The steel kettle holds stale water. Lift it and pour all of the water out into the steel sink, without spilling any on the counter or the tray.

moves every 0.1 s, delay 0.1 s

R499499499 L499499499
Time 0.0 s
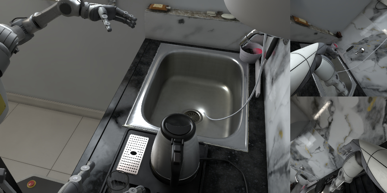C542 R484620323556523580582498443104t509490633i525612635m507613635r489613631e388681271 L476632500565522427428487432104t509510633i525388635m506387635r489387631e352662538

R499500499 L499498499
Re497500502 L498494499e501495500
Re493498504 L498489500e500490500
Re491496505 L498485500e500486500
Re490496506 L498483499e501484500
Re489495506 L499482499e501482500
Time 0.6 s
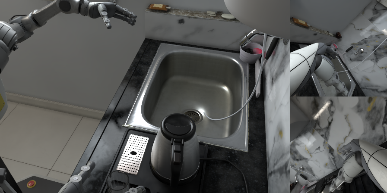C542 R484620323556523580582498443104t509490633i525612635m507613635r489613631e386680272 L476628500565522427428487432104t509510633i525388635m506387635r489387631e352658538

Re488494506 L499481499e501482500
Re489494506 L499482499e501482500
Re491495506 L498484499e500484500
R498499499e493495504 L498487500e500488500
Re495496503 L499490500e501492500
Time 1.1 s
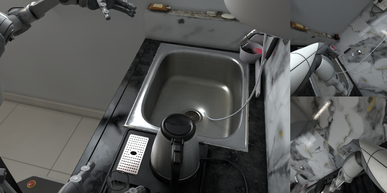C542 R484620323556523580582498443104t509490633i525612635m507613635r489613631e380677275 L476619500565523427428487432104t509510633i525388635m506387635r489387631e352649538

L499495499
hold
hold
hold
hold
Rt501511503i502508497m500504500r500501500
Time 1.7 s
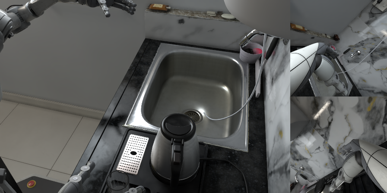C542 R484620323556523580582498443104t509490633i525612635m507613635r489613631e379676276 L476617500565522427428487432104t509510633i525388635m506387635r489387631e352647538

Rt506541505i505522489m500517497r498510497
Rt511569498i509536476m500540486r494526489
Rt515579484i509533474m500544479r490533482
Rt511556482i507525475m499533478r489533475
Ri504513485m499517483r493521480
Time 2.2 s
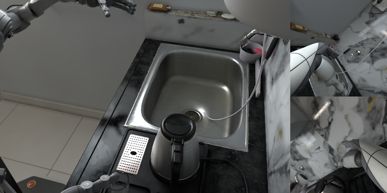C542 R484620323556523580582498443071t522566629i534649612m507658619r481644617e379676275 L476617500565522427428487432104t509510633i525388635m506387635r489387631e352647538

Rt503514491m500508490r496511488
hold
R499500501m500502498
R500502506501501501500
R502506512502502502500t500501499
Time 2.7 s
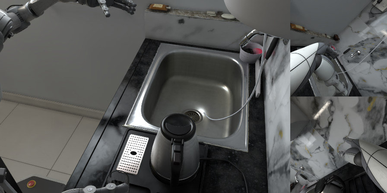C542 R484620323556523579582498443060t526588617i537657602m506670605r475660601e379676276 L476617500565522427428487432104t509510633i525388635m506387635r489387631e352647538

R506513524502504504500
R509519534503506505500
R511522540504507506500
R511524542504507507500
R512525542504507507500e518515546
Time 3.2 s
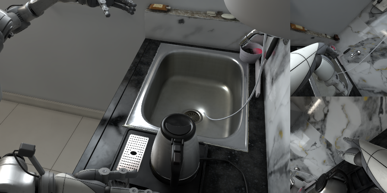C542 R489630339561524575576509435059t526588616i537657601m506670605r475660601e387684291 L476617500565523427428487432104t509510633i525388635m506387635r489387631e352647538

R513525541504507507500e515513545
R514526540504507507500e514507535
R515527539504507507500e513501523
R517528536504507506500e515495510
R518529533504506506500e517491502
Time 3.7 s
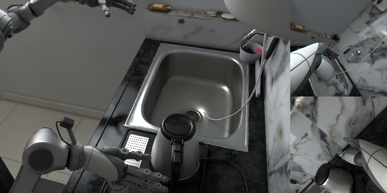C542 R497644361568527568564523427059t526588616i537657601m506670605r475660601e394689311 L476617500565523427428487432104t509510633i525388635m506387635r489387631e352647538

R519529526503505505500e515491501
R519525518502504504500e514491498
R514518508e509493497
R509511501501500501500e504497499
R503504499e501499500
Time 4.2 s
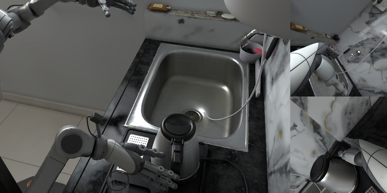C542 R507658371571529564557530423059t526588616i537657601m506670605r475660601e401685312 L476617500565523427428487432104t509510633i525388635m506387635r489387631e352647538

R500500499
hold
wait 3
R498498499
R497498498
hold
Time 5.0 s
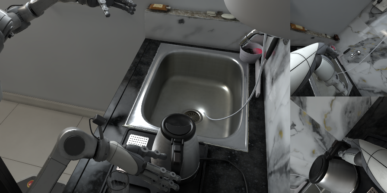C542 R507658371570529565557531424059t526588616i537657601m506670605r475660601e401685312 L476617500565522427428487432104t509510633i525388635m506387635r489387631e352647538

hold
hold
R504502499
R510507497
R518511495
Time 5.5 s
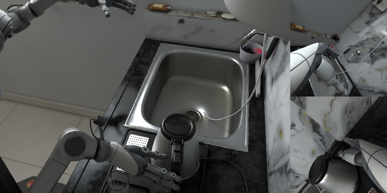C542 R509659371570529565557530424059t526588616i537657601m506670605r475660601e401685311 L476617500565522427428487432104t509510633i525388635m506387635r489387631e352647538

R523512493e507495500
R525512493e509493499
R525512493e510493501
R523511493e509494503
R520509494e509495503
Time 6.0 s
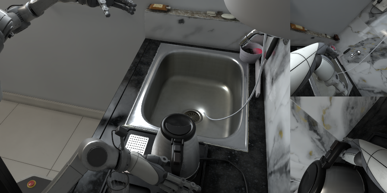C542 R522666368570529565558530424059t526588616i537657601m506670605r475660601e405682311 L476617500565523427428487432104t509510633i525388635m506387635r489387631e352647538

R513507495
R507503497
R503500498
R501500499
hold
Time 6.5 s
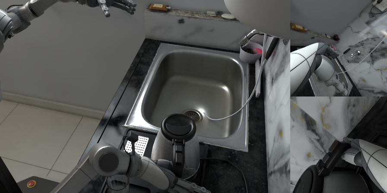C542 R527668366570529565557530424059t526588616i537657601m506670605r475660601e408680312 L476617500565523427428487432104t509510633i525388635m506387635r489387631e352647538

hold
hold
Rt500502498i499501499
Rt501504497i496501499m500499501r501500500
Rt502508493i494500500m499497503r503499502
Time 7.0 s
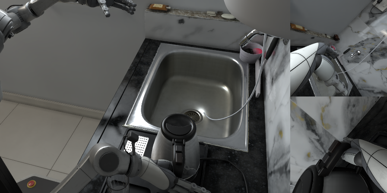C542 R528669366571529565557530424059t527589615i536658601m506670605r475660601e408680313 L476617500565522427428487432104t509510633i525388635m506387635r489387631e352647538

Rt503511490i494499502m499497504r505498503
Ri496497503m499497503r505498503
Ri498498502r503499501
Ri499498502r501499501
Rt501505495i499491508m500497503r500499501
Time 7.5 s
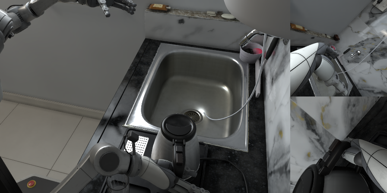C542 R528669367571529565557530424049t528595611i529655604m505665610r481657604e408681313 L476617500565522427428487432104t509510633i525388635m506387635r489387631e352647538

Rt501503497i497468517m500478515r501488510
Ri496447513m500452517r503463519
Rt500501499i497448502m500440507r504441512
Rt500501499i499469495m500453495r503449500
Ri500486496m500475493r502469493
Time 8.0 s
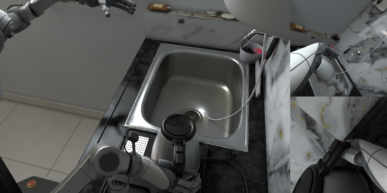C542 R528669367571529565557530424000t528593612i525601619m505608626r484607623e408681313 L476617500565522427428487432104t509510633i525388635m506387635r489387631e352647538

Rt501502497i500487497m500490496
Rt501502496i500485496r501493497
Ri500484494m500492497r500490495
Rt501503497i500487495m500484491r501483490
Rm500485491
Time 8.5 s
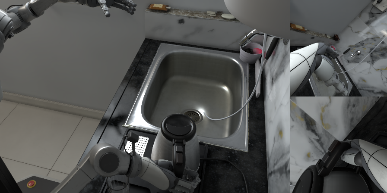C542 R528669366571529565557530424000t527592612i525599618m505590620r486584614e408680312 L476617500565523427428487432104t509510633i525388635m506387635r489387631e352647538

Rt501504498i500487496m500486490r501487490
Rm500488489r500500501
Rm500489489r500502502
Ri500484491m500498498r500497498
Ri500483491m500498498r500496497
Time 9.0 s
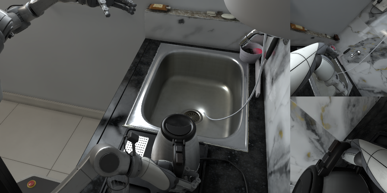C542 R528669366570529565557530424000t527593612i525600617m505567601r487571607e408680312 L476617500565522427428487432104t509510633i525388635m506387635r489387631e352647538

Ri500482491m500497497r500496497
Ri501481492r500496496
R498498500i501480492m501497496r500495496
R499495500501501499500m501497496r500496496
R500491499503501498500
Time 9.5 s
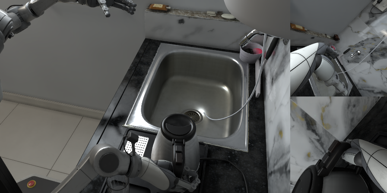C542 R528669366571529565558530424000t527592612i524600615m505565598r487566602e407681312 L476617500565523427428487432104t509510633i525388635m506387635r489387631e352647538

R501484498505501496500m500498497
R502476498506502493500m499498497r500497498
R503465499508503491500m499498497r500497497e504499508
R504457501510503489500m500498497e507497511
R504451508507502489500m501498497e512494516
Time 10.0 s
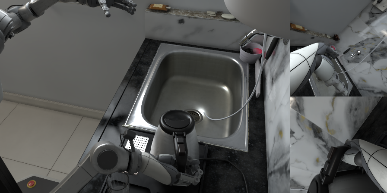C542 R530657366576514564558530424000t524580622i525589610m505564594r486566599e407681315 L476617500565523427428487432104t509510633i525388635m506387635r489387631e352647538

R505451517503501491500m500498497r500496497e517490518
R506459528497498494500m500498497e523484515
R508469536491496496500m500498497e526479512
R508478539487494497500m500498497r501496497e525478510
R507484538486494498500m500499497e523477509
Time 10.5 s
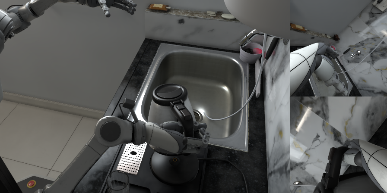C542 R534637380575508566565515425000t524579623i525586609m505561590r486566597e417675322 L476617500565523427428487432104t509510633i525388635m506387635r489387631e352647538

R505489538485494499500m500499497e522477509
R504491538485494499500m500499497r500497497e520478511
R504493537485494498500m500499497e519479513
R504495536485495498500m500499497e518478513
R505496537485495498500m500499497r500497497e518477515
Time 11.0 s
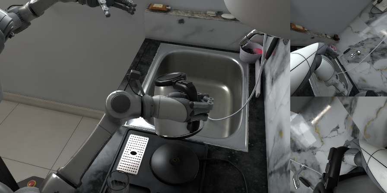C542 R538634401569523569572489432000t524578623i525586608m505561587r487565594e427664328 L476617500565523427428487432104t509510633i525388635m506387635r489387631e352647538

R504496537485495498500m500499497e517477517
R504497535485495498500e515478518
R503497532485496498500m500499497r500498498e513479518
R501497523489497499500r500498498e510483515
R499497514493498500500m500499497r500498498e506488510
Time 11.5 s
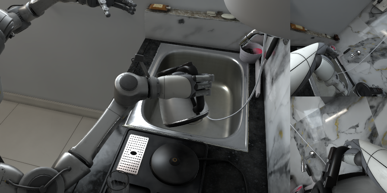C542 R541635420565538566576466444000t524578623i525586608m505561586r487564591e435654336 L476617500565523427428487432104t509510633i525388635m506387635r489387631e352647538

R499497505496499500500r500498498e504492505
Rr500498498
Rm500499497r500498498
R497497498500500502500r500498498
Ri500495498m500499497r500498498
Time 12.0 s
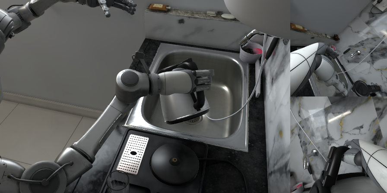C542 R541635423565540565576463447000t524579623i525586608m505560585r487563589e436651338 L476617500565523427428487432104t509510633i525388635m506387635r489387631e352647538

R498496499500500502500r500498498
Rr500498498
Rm500499497
Rr500499498
Rr500499498
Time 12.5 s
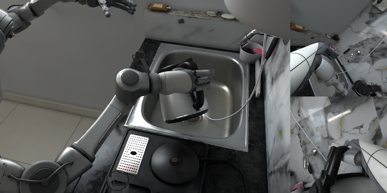C542 R541635423564540565577464447000t524579623i525585607m505559584r487562588e436651338 L476617500565523427428487432104t509510633i525388635m506387635r489387631e352647538

R497497499r500499498
Ri500495498m500499497r499499498
hold
Rr500499498
Rm500499497r501499498
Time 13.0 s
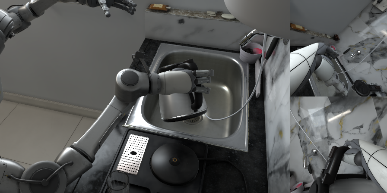C542 R541635423564540565577464447000t524579623i525585606m505558583r486562586e436651338 L476617500565523427428487432104t509510633i525388635m506387635r489387631e352647538

Rr500499498
R498497500498499501500i500495498r500499498
R498497503495498499500m500499497r500499498
R499497507492497496500r500499498
R500498510489495493500m500499497r500499498
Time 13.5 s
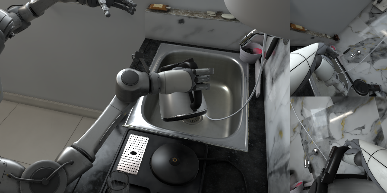C542 R541635424564542564577460450000t524579622i525585605m505557582r487561584e436651338 L476617500565523427428487432104t509510633i525388635m506387635r489387631e352647538

R500498512487494491500i500495498r500499498
R499498512486494491500r500499498e506489502
R499498512486494492500m500499497r500499498e506488503
R499498512486494492500i500494498r500499498e506487504
R498498511486495492500r500499498e505488504
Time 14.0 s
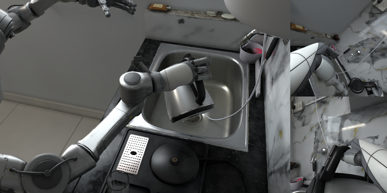C542 R542636431565545561572437470000t524580622i525585604m505556581r487559583e438647339 L476617500565523427428487432104t509510633i525388635m506387635r489387631e352647538

R498499511487495492500m500500497r500499498e505489504
R498498510488495493500m500500497r500499498e505489505
R498499509488495494500r500499498e505489504
R497499509488495494500m500500497r500499497e506486503
R497499508488495494500m500500497e509481502
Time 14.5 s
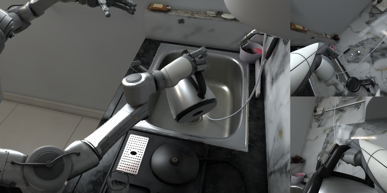C542 R542637437567548556563422491000t525581622i525585604m505555579r487555581e440643341 L476617500565523427428487432104t509510633i525388635m506387635r489387631e352647538

R497499508489496494500m500500497r500500497e508479502 L498498499
R497500508489496495500m500500497r500500497e506483504
R497500508488496495500m500500497r500500497e505487506
R496500508488496495500m500500497r500500497e505488506
R495500508488496495500m500500497r500500497e505488506
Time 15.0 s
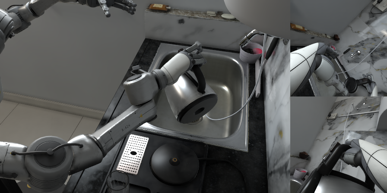C542 R542639442569550552553416511000t525581621i525586604m505553577r487552579e443636342 L476617500565523427428487432104t509510633i525388635m506387635r489387631e352647538

R494501509487496495500m500500497r500500497e504489507
R494501509487497495500m500500497r500500496e504486507
R494500509487497496500m500500497e507480508
R494499509487497496500m500500497r499501496e507478508
R494499509486498495500m500500497r499501496e506480510
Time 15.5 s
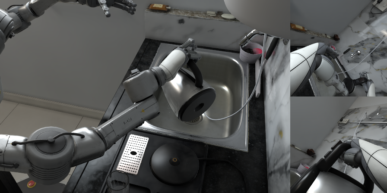C542 R540641448572552546543415531000t525581621i525586604m505551574r488548578e444631344 L476617500565523427428487432104t509510633i525388635m506387635r489387631e352647538

R494500510486498495500r500501496e505477511
R493500510486498495500m500500497r500501495e505474512
R493499510487499495500e505474515
R493498509487499495500m500500497r499502495e503477514
R493499509486499495500r499502495e502481514
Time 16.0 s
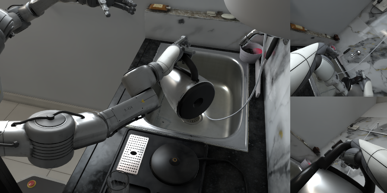C542 R537643453576553537532419549000t525581621i525586604m506549573r488546575e446620348 L476617500565523427428487432104t509510633i525388635m506387635r489387631e352646538

R493499509486499495500m500500497e501485514
R493499510486499495500r500502495e500488514
R493498510486499495500m500500497
R492499510486499494500r499502495
R492499510486499494500r499502495
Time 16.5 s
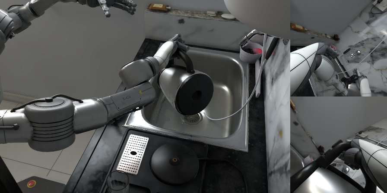C542 R535644458581552528523428566000t525581621i525586604m506548572r488543573e446614353 L476617500565523427428487432104t509510633i525388635m506387635r489387631e352647538

R493499509487500495500m500500497
R495499506490500496500r499502495
R496498504493500498500
R497497500495500499500m500501497r499502495
hold
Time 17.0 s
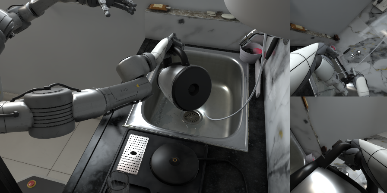C542 R533645462585549521518437576000t525581621i525586604m506548570r488542571e446610358 L476617500565522427428487432104t509510633i525388635m506387635r489387631e352647538

R498497498497500500500r499503495
R498497499497500500500m499500497r499503495
hold
Rr499503495
Rm500501497r499503495
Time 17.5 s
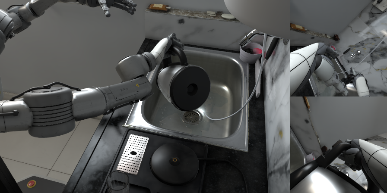C542 R533645462585549520517438576000t525581621i525586604m506547569r488541569e446610359 L476617500565523427428487432104t509510633i525388635m506387635r489387631e352647538

hold
Rm500501497r499503495
R498498499497500500500
Rr499503495
R498497499m500501497
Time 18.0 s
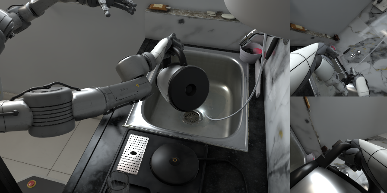C542 R533645462585549520517438577000t525581621i525586604m506547569r488540568e446610359 L476617500565523427428487432104t509510633i525388635m506387635r489387631e352647538

R498497498498500500500r499503495
hold
R498497499
Rr499503495
hold
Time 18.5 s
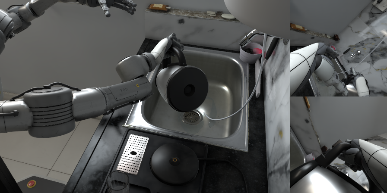C542 R533645462585548520517438577000t525581621i525586604m506546568r488539566e446610358 L476617500565523427428487432104t509510633i525388635m506387635r489387631e352647538

hold
Rm499501497
hold
Rr499503495
Rm500501497
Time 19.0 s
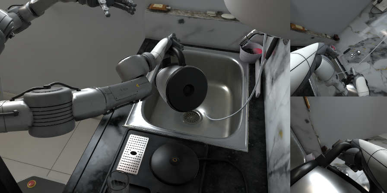C542 R533645462585548520517438577000t525581621i525586604m506546567r488539565e446610359 L476617500565523427428487432104t509510633i525388635m506387635r489387631e352647538

hold
Rm500501497
hold
Rr499503496
hold
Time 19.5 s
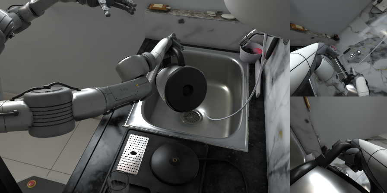C542 R533645462585548520517438577000t525581621i525586604m506546567r488538564e446610359 L476617500565523427428487432104t509510633i525388635m506387635r489387631e352647538

hold
Rr499503496
hold
hold
Rr498503496
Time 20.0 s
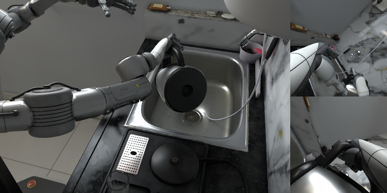C542 R533645462585548520517438577000t525581621i525586604m506546567r489538564e446610359 L476617500565523427428487432104t509510633i525388635m506387635r489387631e352647538

hold
hold
Rr499503496
hold
hold
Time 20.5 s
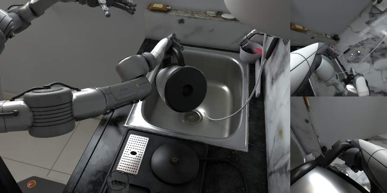C542 R533645462585548520517438577000t525581621i525586604m506546567r488538563e446610359 L476617500565523427428487432104t509510633i525388635m506387635r489387631e352647538

Rr499503496
hold
hold
hold
Rr499503496
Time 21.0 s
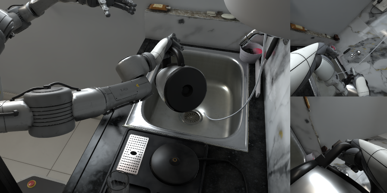C542 R533645462585548520517438577000t525581621i525586604m506546567r488538563e446610359 L476617500565523427428487432104t509510633i525388635m506387635r489387631e352647538

hold
hold
hold
Rr499503496
hold
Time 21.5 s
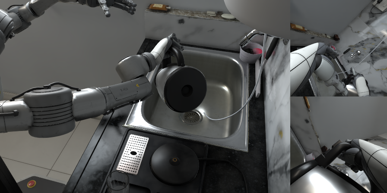C542 R533645462585548520517438577000t525581621i525586604m506546567r489537563e446610359 L476617500565523427428487432104t509510633i525388635m506387635r489387631e352647538

hold
hold
hold
R498495496499502502500
R499492493501504504500
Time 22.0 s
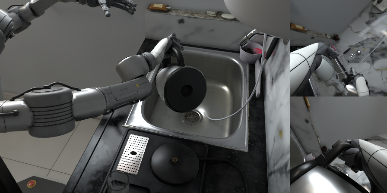C542 R533645462585548520517438576000t525581621i525586604m506546567r489537562e446610359 L476617500565523427428487432104t509510633i525388635m506387635r489387631e352647538

R500487489504507506500
R500484485506509509500r498503496
R500483483507510511500
R502481482507511513500
R503480484507511514500r499503496
